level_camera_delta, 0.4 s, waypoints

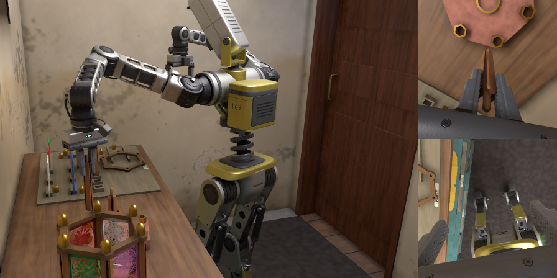R -117 302 1768, 0 100 0, 72 0 69, 110. L -330 437 1070, 0 100 1, -73 1 -68, 18. Base. Camera 633, 1 30 95, 100 -3 0

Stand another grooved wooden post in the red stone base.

R500500500 L518497408500503500482 B500500500
